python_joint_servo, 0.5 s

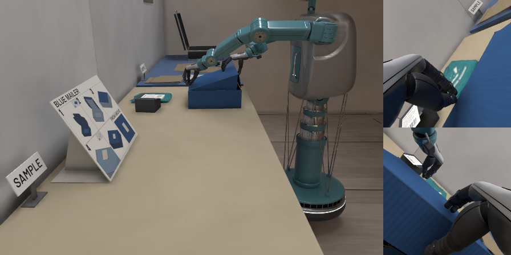R joints 79 29 -91 128 12 -99 93, 484 -69 161, 37 0 -93, 93 0 37, 76, tips 15 0 125, 21 90 126, 4 93 125. L joints 105 1 -146 49 -6 2 144, 723 31 121, 27 -16 -95, -81 49 -31, 0, tips 14 -42 124, 21 -51 126, 4 -51 125. Torso joints 295. Base. Camera 614 1848 503, 5 -94 -34, -100 -5 -2
right.servo_j([1.378, 0.510, -1.594, 2.239, 0.206, -1.723, 1.622])
right.gripper.move(0.076)
right.move_thumb(0.015, 0.000, 0.125)
right.move_index(0.021, 0.090, 0.126)
right.move_middle(0.004, 0.093, 0.125)
left.servo_j([1.834, 0.016, -2.555, 0.863, -0.105, 0.043, 2.511])
left.gripper.move(0.000)
left.move_thumb(0.014, -0.042, 0.124)
left.move_index(0.021, -0.051, 0.126)
left.move_middle(0.004, -0.051, 0.125)
torso.move(0.295)
base.move(0.000, 0.000, 0.000)

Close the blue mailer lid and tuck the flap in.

right.servo_j([1.378, 0.510, -1.594, 2.235, 0.208, -1.720, 1.621])
right.gripper.move(0.061)
right.move_thumb(0.015, 0.005, 0.126)
right.move_index(0.021, 0.087, 0.126)
left.servo_j([1.797, 0.043, -2.483, 0.834, -0.145, 0.080, 2.452])
left.move_thumb(0.015, -0.045, 0.123)
left.move_index(0.022, -0.049, 0.125)
left.move_middle(0.004, -0.052, 0.125)
